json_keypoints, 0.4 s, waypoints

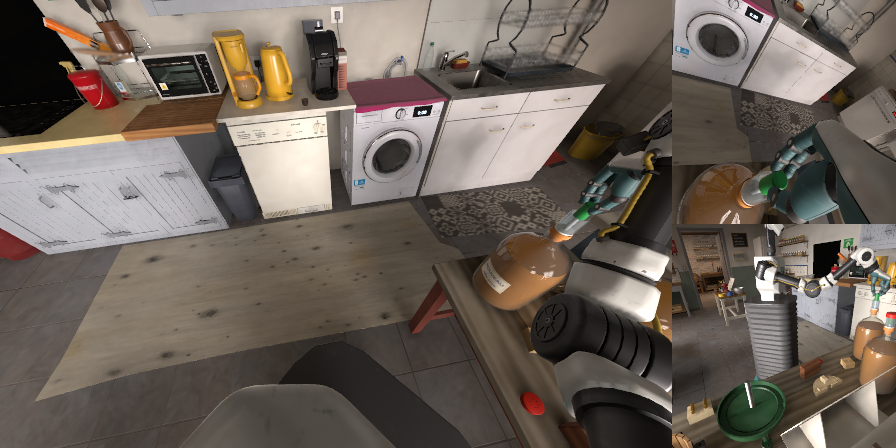R 693 -155 411, 1 2 -100, 97 26 1, 15, tips 15 28 124, 24 57 126, 6 59 125, -10 43 56, -22 42 51. Base. Camera 79 48 764, 50 43 -75, 63 -78 -3
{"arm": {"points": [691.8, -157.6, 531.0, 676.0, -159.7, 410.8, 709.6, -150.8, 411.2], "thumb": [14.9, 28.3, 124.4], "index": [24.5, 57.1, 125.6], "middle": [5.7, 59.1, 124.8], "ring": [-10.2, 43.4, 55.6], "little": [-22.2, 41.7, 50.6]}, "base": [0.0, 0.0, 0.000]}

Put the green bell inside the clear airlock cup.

{"arm": {"points": [691.9, -157.6, 513.0, 682.5, -158.0, 392.8, 703.1, -152.5, 393.1], "thumb": [17.0, 39.2, 121.5], "index": [21.5, 48.1, 122.6], "middle": [6.1, 56.2, 123.1], "ring": [-10.3, 43.6, 55.6], "little": [-21.5, 41.6, 51.4]}, "base": [0.0, 0.1, 0.001]}
